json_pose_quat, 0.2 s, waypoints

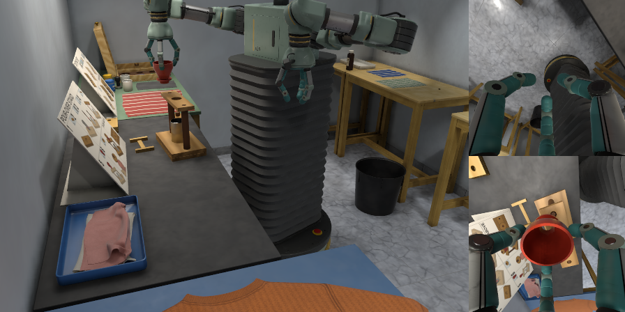R 505 -108 306, 0 0 -100, -47 88 0, 68, tips 0 -42 146, 37 21 146, -36 21 146. L 338 415 269, 0 0 -100, 81 -58 0, 36, tips 0 26 147, 23 -14 147, -22 -13 147. Base. Camera 1172 1219 607, -54 -73 -42, -80 60 -1
{"right": {"position": [0.505, -0.108, 0.306], "rotation": [0.000, -0.240, 0.971, -0.002], "gripper": 0.068, "thumb": [0.000, -0.042, 0.146], "index": [0.037, 0.021, 0.146], "middle": [-0.036, 0.021, 0.146]}, "left": {"position": [0.338, 0.415, 0.269], "rotation": [0.000, -0.889, -0.458, 0.000], "gripper": 0.036, "thumb": [0.000, 0.026, 0.147], "index": [0.023, -0.014, 0.147], "middle": [-0.022, -0.013, 0.147]}, "base": [0.000, 0.000, 0.000]}

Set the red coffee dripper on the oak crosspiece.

{"right": {"position": [0.502, -0.036, 0.298], "rotation": [0.004, -0.237, 0.972, -0.002], "gripper": 0.053, "thumb": [0.000, -0.030, 0.144], "index": [0.023, 0.013, 0.143], "middle": [-0.022, 0.012, 0.143]}}
